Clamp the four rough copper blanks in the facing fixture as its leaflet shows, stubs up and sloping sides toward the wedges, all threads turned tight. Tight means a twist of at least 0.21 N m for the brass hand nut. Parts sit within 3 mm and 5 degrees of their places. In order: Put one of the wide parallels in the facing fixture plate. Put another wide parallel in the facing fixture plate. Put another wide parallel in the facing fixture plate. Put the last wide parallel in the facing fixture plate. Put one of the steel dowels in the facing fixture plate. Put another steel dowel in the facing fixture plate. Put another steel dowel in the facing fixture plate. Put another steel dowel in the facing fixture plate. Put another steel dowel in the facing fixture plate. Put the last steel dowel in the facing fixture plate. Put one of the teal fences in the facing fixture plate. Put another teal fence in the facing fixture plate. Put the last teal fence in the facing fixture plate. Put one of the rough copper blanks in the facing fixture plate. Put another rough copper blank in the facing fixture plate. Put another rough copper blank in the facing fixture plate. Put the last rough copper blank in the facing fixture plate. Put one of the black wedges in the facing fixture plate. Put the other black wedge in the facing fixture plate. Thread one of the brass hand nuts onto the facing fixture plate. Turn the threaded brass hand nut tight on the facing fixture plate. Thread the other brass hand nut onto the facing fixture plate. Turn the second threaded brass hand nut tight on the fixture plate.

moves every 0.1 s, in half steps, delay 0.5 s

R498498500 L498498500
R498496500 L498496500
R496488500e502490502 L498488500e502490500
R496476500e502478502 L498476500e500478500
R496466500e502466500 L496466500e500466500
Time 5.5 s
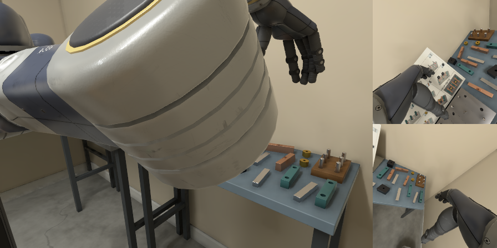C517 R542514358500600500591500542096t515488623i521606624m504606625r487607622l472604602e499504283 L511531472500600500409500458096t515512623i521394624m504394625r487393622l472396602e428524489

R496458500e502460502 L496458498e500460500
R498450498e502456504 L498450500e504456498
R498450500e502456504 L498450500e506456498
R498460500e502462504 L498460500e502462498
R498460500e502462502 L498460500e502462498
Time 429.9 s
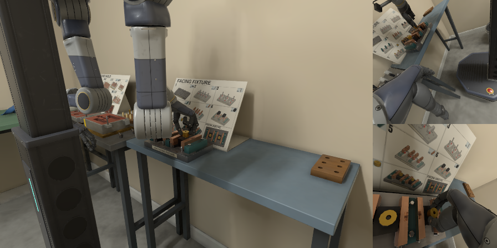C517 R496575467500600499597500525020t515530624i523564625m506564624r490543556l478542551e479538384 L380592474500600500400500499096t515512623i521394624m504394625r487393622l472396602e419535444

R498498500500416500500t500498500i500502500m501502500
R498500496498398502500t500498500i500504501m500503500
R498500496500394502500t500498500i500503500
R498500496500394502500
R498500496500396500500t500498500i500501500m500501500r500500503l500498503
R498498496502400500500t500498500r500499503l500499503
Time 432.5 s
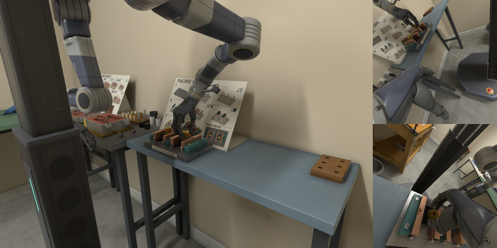C517 R497575467499600500424499435031t515524624i523570625m506570625r490541565l479539559e541492421 L381592474500600500400500499096t515512623i521394624m504394625r487393622l472396602e419535444

Rt500502500i500498500m500499500
Rt500504500i500496500m500496500
R498500498t500504500i500496500
R498500498500502500500t500504500i500496500m500496500
R498500498500504500500t500499500i500497500m500496500
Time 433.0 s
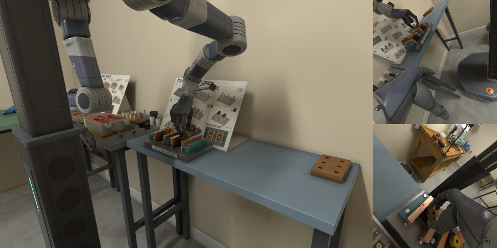C517 R497575467500600500456500410031t515524624i523570625m506570625r490540566l479539559e534490433 L380592474500600500400500499096t515512623i521394624m504394625r487393622l472396602e419535444

Rt500505499i500499500m500499500
R500500496500506500500t501511497i499497499m500498499r500500497l500500498
R500500496500538500500l501500497
R498500496500578500500i500497499m500497499r500500497e537512442
R496500494500600500500t502512497i500495499m500496499r500500497l501501497
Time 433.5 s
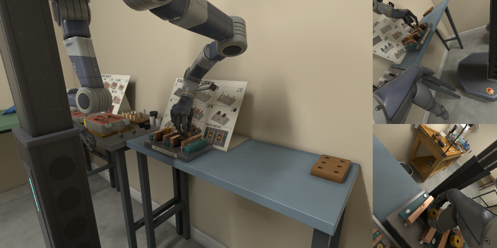C517 R497575467500600500455500411024t515527625i524565625m506566625r490540566l479539559e534490433 L380592474500600500400500499096t515512623i521394624m504394625r487393622l472396602e419535444

R496498494500604500500t502514496i499494498m500495498e543518404
R496498494502604500500t503517495i499493498m500494498r500500497l500500498
R496500496500606500500t504519494i499493497m500493497r500501497l500500498e530514393
R496498496500606500500t504521494i499492498m500492497l500500498
R496498498500604500500r500501497l500501498e517498409
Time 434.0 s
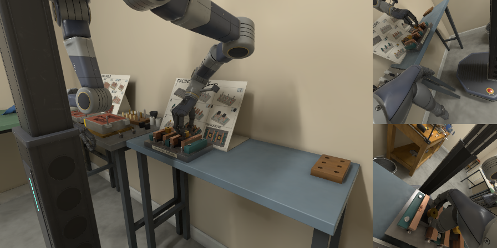C517 R497575467500600500424500435021t514529624i524564625m506565625r490540563l479539556e539491426 L380592474500600500400500499096t515512623i521394624m504394625r487393622l472396602e419535444

R494498498502592500500
R494500498502576500500i498491497r500501498l500501499
R494500498500568502500t505519494l500501499e497512452
R494500498500566502500e479542443
R494500498500566500500t505518494i499492497m499493497r499502499
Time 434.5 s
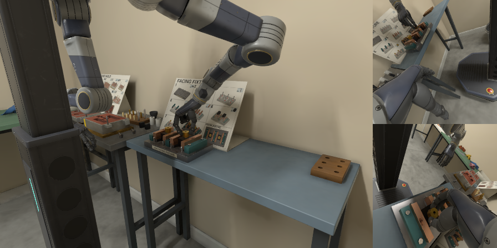C517 R497575467501600499404501529020t514530624i524564625m506565624r490541558l479540553e548495399 L380592474500600500400500499096t515512623i521394624m504394625r487393622l472396602e419535444

R494500498500566500500
R494500498500572500500t505519493i499491497m499492496
R494500500500582498500e377608439
R494500500500592498500
R496500502500600500500
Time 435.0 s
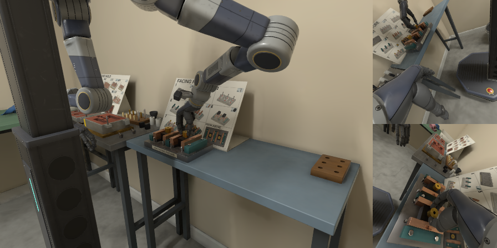C517 R496575467500600499446501584020t514530624i523564625m506565624r490542556l478541551e548498383 L381592474500600500400500499096t515512623i521394624m504394625r487393622l472396602e419535444

R496498504500604500500
R498496504500604498500e409550551
R500496504500604498500e414540569
R500496504500606498500
R498496502500594498500t503520494m501494498
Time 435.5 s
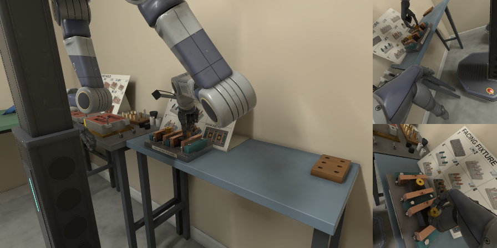C517 R496576467499600500520500598019t515531623i523565625m505565624r489543556l478542551e520523367 L381592474500600500400500499096t515512623i521394624m504394625r487393622l472396602e419535444

R498496500500552498500
hold
R500498500500502500500
hold
hold
